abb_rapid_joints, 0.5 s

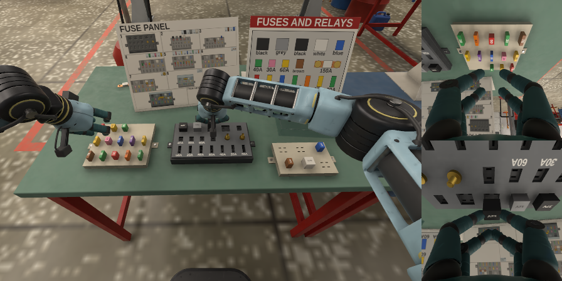R joints 83 14 -92 82 -124 74 161, 595 -3 85, 50 2 -87, -3 100 1, 21, tips 18 -18 129, 19 19 130, -19 5 126, -19 -5 126. L joints 67 81 -63 128 -112 75 138, 481 309 158, 50 0 -87, -1 100 0, 23, tips 19 20 131, 19 -19 131, -19 -19 131, -19 20 131. Torso joints 696. Base. Head 0 52. Camera 129 2 540, 62 0 -78, 0 -100 0
T_ROB_R: MoveAbsJ [83.4,14.4,-91.7,81.6,-124.0,74.2,161.0], vmax, fine, tool0;
T_ROB_R: g_MoveTo 20.9;
T_ROB_R: Set_thumb [18.4,-18.0,129.4];
T_ROB_R: Set_index [18.6,19.1,130.1];
T_ROB_R: Set_middle [-18.6,4.8,125.9];
T_ROB_R: Set_ring [-18.6,-4.9,126.0];
T_ROB_L: MoveAbsJ [66.9,81.4,-62.5,127.8,-111.7,75.0,137.9], vmax, fine, tool0;
T_ROB_L: g_MoveTo 23.3;
T_ROB_L: Set_thumb [18.6,20.1,131.1];
T_ROB_L: Set_index [18.6,-19.3,130.8];
T_ROB_L: Set_middle [-18.6,-19.3,130.8];
T_ROB_L: Set_ring [-18.6,19.9,131.0];
Set_torso [696.3];
Set_base [0.0,0.0,0.0];
Set_head [0.0,51.5];

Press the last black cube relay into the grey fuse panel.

T_ROB_R: MoveAbsJ [82.0,14.5,-92.5,81.4,-125.7,72.6,161.9], vmax, fine, tool0;
T_ROB_R: g_MoveTo 6.2;
T_ROB_R: Set_thumb [18.4,9.3,115.8];
T_ROB_R: Set_index [18.6,-21.3,104.6];
T_ROB_R: Set_middle [-18.6,-21.4,106.3];
T_ROB_R: Set_ring [-18.6,21.2,106.3];
T_ROB_L: g_MoveTo 23.8;
T_ROB_L: Set_thumb [18.6,20.6,131.0];
T_ROB_L: Set_index [18.6,-19.7,130.9];
T_ROB_L: Set_middle [-18.6,-19.7,130.9];
T_ROB_L: Set_ring [-18.6,19.7,130.9];
Set_base [-0.1,-0.1,0.0];
